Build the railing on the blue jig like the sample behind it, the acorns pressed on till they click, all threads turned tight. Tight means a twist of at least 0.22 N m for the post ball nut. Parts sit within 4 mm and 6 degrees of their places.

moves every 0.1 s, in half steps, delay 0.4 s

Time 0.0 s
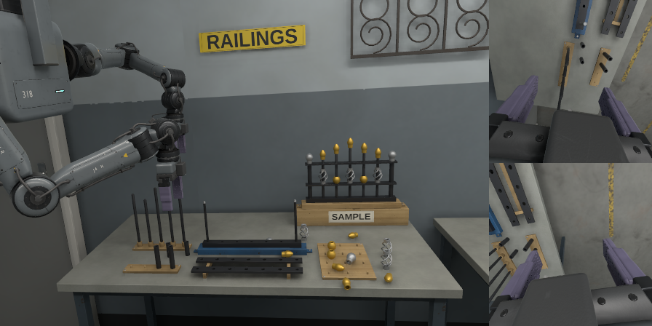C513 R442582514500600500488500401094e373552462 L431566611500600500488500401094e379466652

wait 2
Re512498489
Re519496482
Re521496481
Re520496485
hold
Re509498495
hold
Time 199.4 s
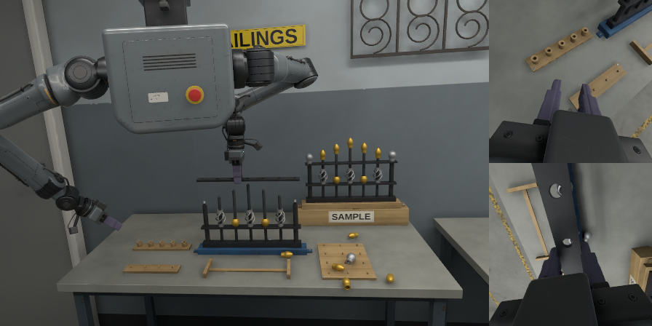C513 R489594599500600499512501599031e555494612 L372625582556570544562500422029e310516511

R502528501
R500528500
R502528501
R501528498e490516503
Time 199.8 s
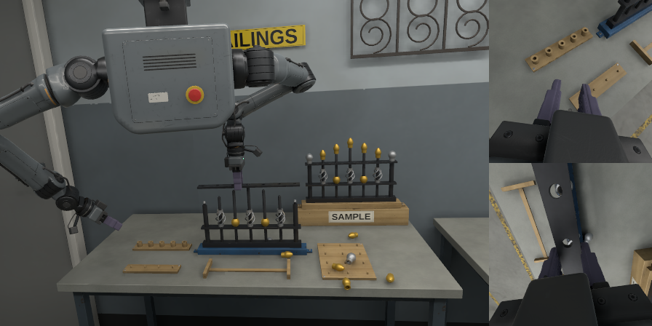C513 R489600599501600499512501599031e553499612 L372625582556570544562500422029e310516511

R501524498e492512504
R500518500e490512503
R500512503e492506504
R502510501e493504502
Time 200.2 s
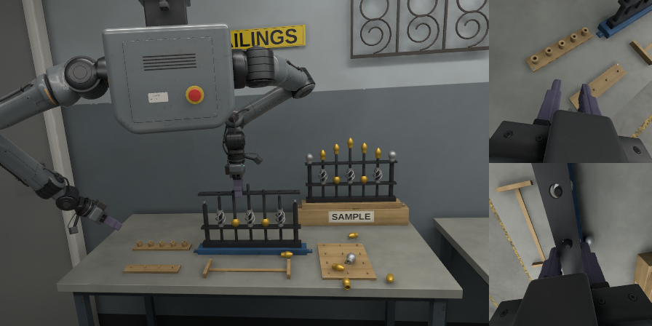C513 R488608599501600499512501599031e552503612 L372625582556570544562500422029e310516511

R502506501e496502502
R501502498e496502502
Re495500503
R502496501
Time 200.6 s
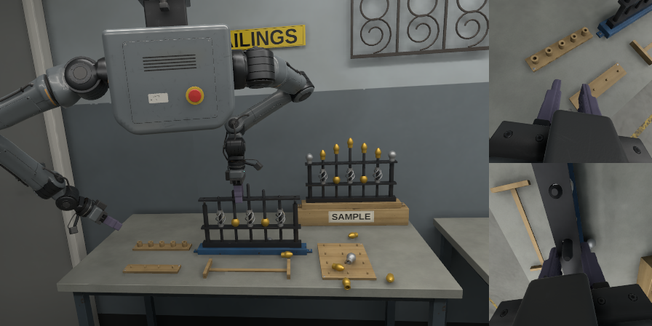C513 R488613599501600499512501599031e551506612 L372625582556570544562500422029e309516511

hold
hold
hold
R500498500
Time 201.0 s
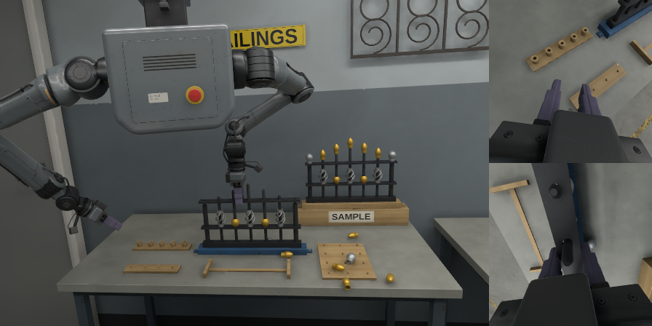C513 R488615599501600499512501599031e551507612 L372625582556570544562500422029e310516511

R502502501
R505504504
R506502505500500497500
R500500500
R494500495
R498502493
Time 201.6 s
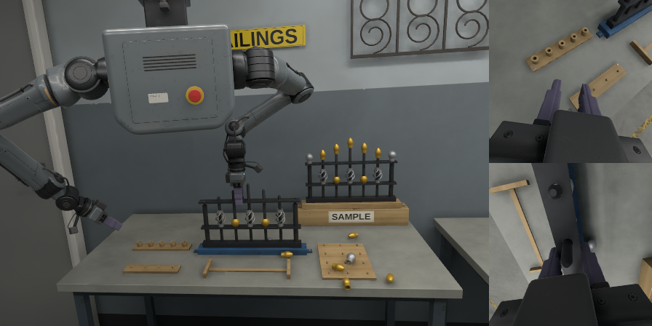C513 R488615599501600499512501599031e551508612 L372625582556570544562500422029e309516511

R505500497
R502498501
R497500508
R498500506
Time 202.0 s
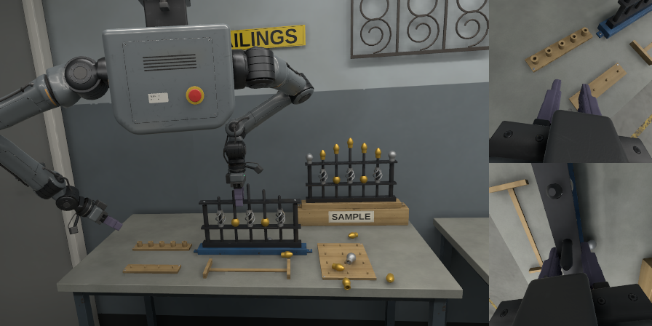C513 R488616599501600499512501599031e550508612 L372625582556570544562500422029e309516511

R502498501
R503500500
R503502500
hold
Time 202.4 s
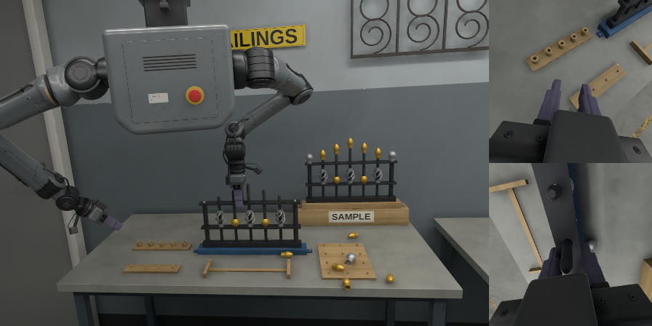C513 R488617599502600499512501599031e550509612 L372625582556570544562500422029e309516511

hold
R500502500500500500512
hold
hold
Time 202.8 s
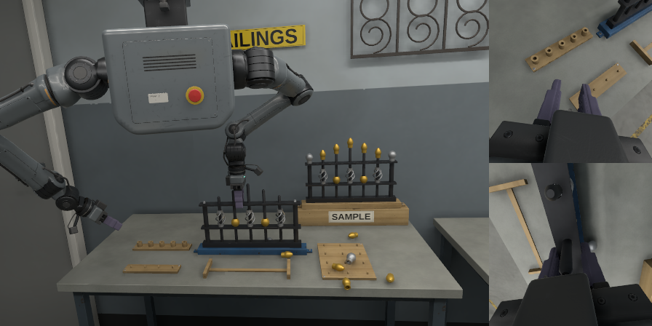C513 R489618599501600499512501599031e550509612 L372625582556570544562500422029e309516511

hold
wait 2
R500498500
R500482500
R500460500e506472505
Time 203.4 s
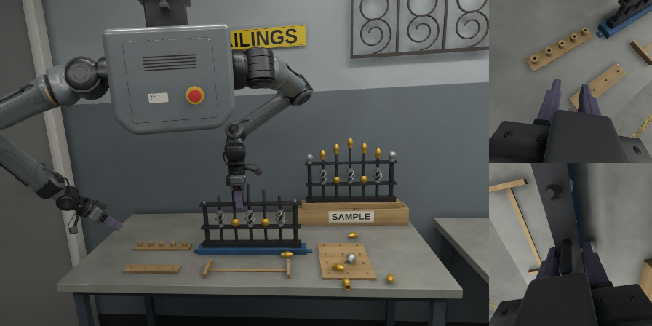C513 R489618599501600499512501599043e550509612 L372625582556570544562500422029e309516511

R500426500499502502500e511450506
R500400500497502500500
R508396503493506499500
R517408508490508500500
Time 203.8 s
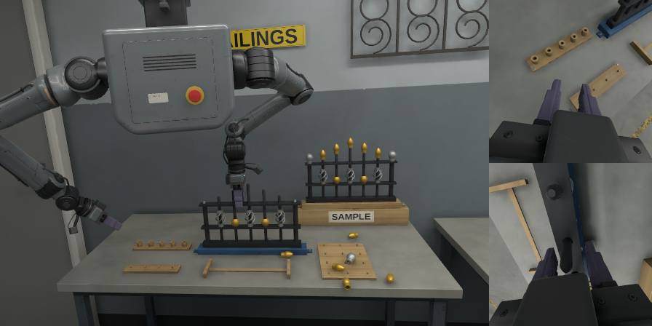C513 R488615599501600499512501599043e550509612 L372625582556570544562500422029e309516511

R545430523487510500500
R573454540487512500500
R591482552484512500500e573474440
R595510555486512502500e558488449
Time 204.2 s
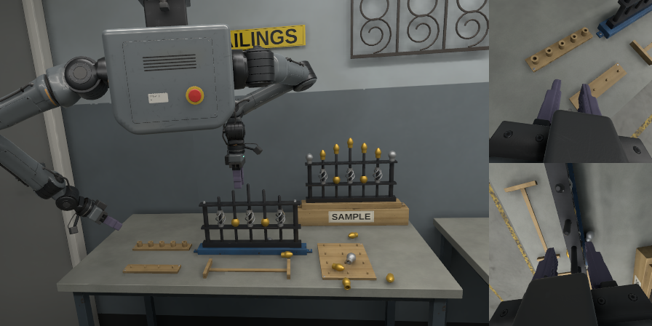C513 R489598599501600497514503599043e554497612 L372625582556570544562500422029e309516511

R581544546486514502500
R562576534486514502500
R539602521488512503500
R521616509489512501500
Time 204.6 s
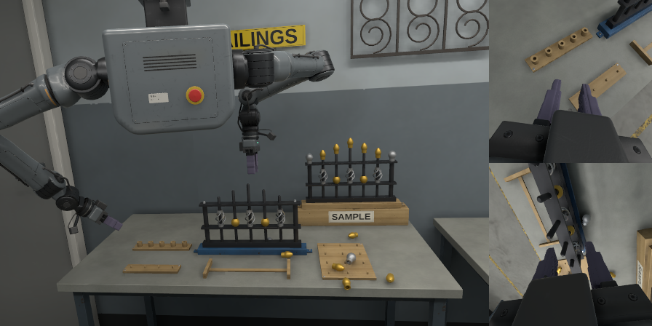C513 R506587609499599485523514596043e568488602 L372625582556570544562500422029e309516511

R507622501489514501500
R500624497488514503500e452566528
R497624498489514504500e447570525
R497620498489514504500e446574516
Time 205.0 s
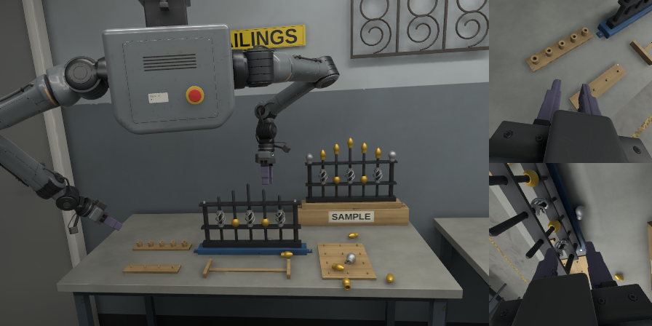C513 R518605615495597475532525591043e572494598 L372625582556570544562500422029e310516511

R499610494493510502500e448572510
R498596496497506500500
R498570496
R497542495
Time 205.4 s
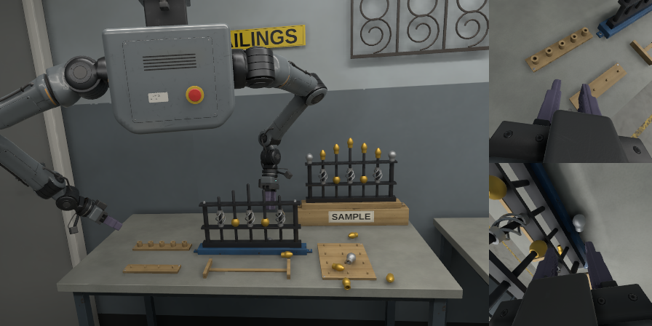C513 R518633615490594466541535584043e561509604 L372625583556570544562500422029e310516511

R500518497
hold
hold
hold
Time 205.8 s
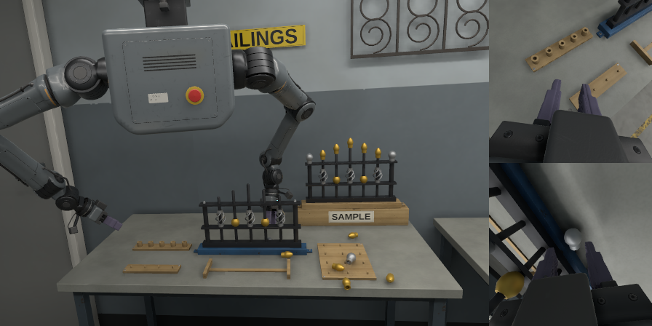C513 R517651613488592464544538582043e551523605 L372625582556570544562500422029e309516511

R501506498498500499500
R501514496498498496500
R501522493497498490500
R502528491497498488500
R502534491
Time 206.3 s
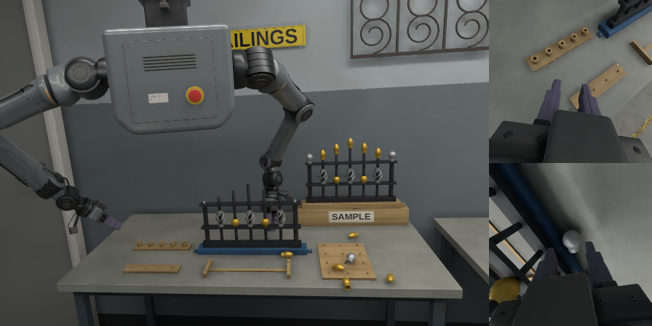C513 R517653613488593464544537582043e550525605 L372625582556570544562500422029e309516511

R502534491
R503528492
R501520496
R498510499
